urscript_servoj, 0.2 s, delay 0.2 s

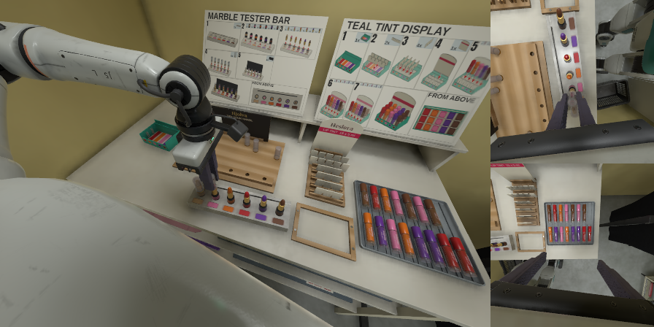R joints 124 58 -99 100 -68 107 -136, 420 -310 1131, 0 0 -100, 0 -100 0, 128. L joints 118 62 -115 134 -80 82 -8, 323 237 963, 0 0 -100, -97 -23 0, 21. Torso joints 370. Base. Head 28 49. Camera 139 36 1335, 57 31 -76, 47 -88 0
servoj([2.1709, 1.0108, -1.7205, 1.7398, -1.1902, 1.8696, -2.3775]) # right
rq_move(0) # right
servoj([2.0600, 1.0753, -2.0032, 2.3379, -1.4015, 1.4242, -0.1400]) # left
rq_move(213) # left
set_torso([0.370])
set_base([0.000, 0.000, 0.0000])
set_head([0.4893, 0.8619])

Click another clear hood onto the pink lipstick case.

servoj([2.0451, 1.0765, -2.0105, 2.3418, -1.4230, 1.4117, -0.1353]) # left
rq_move(235) # left
